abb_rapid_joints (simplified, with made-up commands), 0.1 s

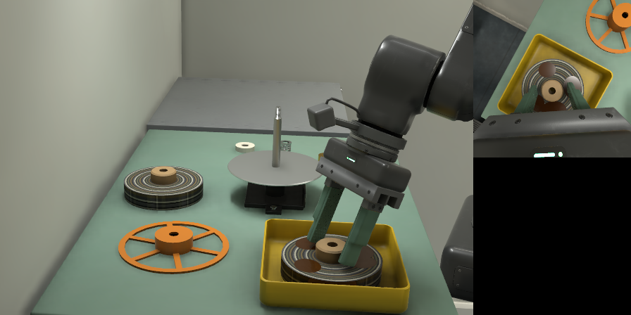R joints -75 24 111 -19 25 -144, 264 405 45, 22 31 -93, 81 -58 0, 56. Torso joints 317. Camera 45 1160 441, 40 -85 -34, -90 -43 2
MoveAbsJ [-74.8,24.5,110.9,-18.6,24.7,-143.8], v10, fine, tool0;
g_MoveTo 56.0;
Set_torso [317.0];

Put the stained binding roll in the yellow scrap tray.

g_MoveTo 62.3;
